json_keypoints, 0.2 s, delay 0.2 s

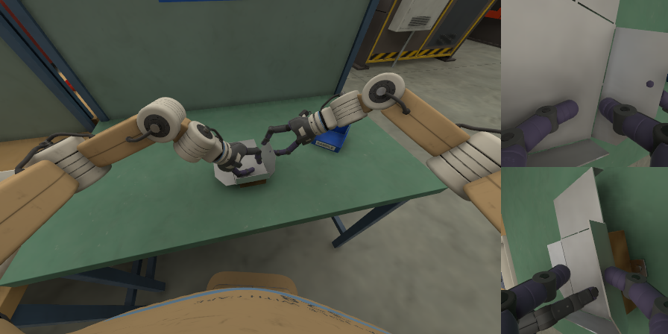R 505 -38 103, 11 75 -65, -9 -64 -76, 29, tips 0 -21 146, 0 25 147. L 452 9 62, 38 -53 -76, 43 -62 66, 17, tips 0 21 146, 0 -13 145. Base. Head 3 50. Camera 101 2 478, 64 3 -77, 5 -100 0
{"right": {"points": [492.1, -128.1, 180.6, 507.2, -21.8, 121.7, 502.8, -53.3, 84.3], "thumb": [0.0, -20.7, 145.8], "index": [0.0, 25.0, 147.2]}, "left": {"points": [406.5, 72.7, 152.2, 460.5, -2.7, 73.8, 444.4, 20.5, 49.3], "thumb": [0.0, 20.8, 145.7], "index": [0.0, -13.1, 145.2]}, "base": [0.0, 0.0, 0.000], "head": [0.052, 0.871]}

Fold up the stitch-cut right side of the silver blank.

{"right": {"points": [489.3, -115.3, 185.8, 503.0, -15.8, 118.8, 500.6, -33.0, 98.2], "thumb": [0.0, -21.1, 145.7], "index": [0.0, 2.5, 139.8]}, "left": {"points": [403.5, 74.0, 136.0, 467.8, -17.7, 74.3, 429.8, 36.9, 16.5], "thumb": [0.0, 21.0, 145.7], "index": [0.0, -63.6, 147.0]}, "base": [0.1, 0.1, 0.000]}
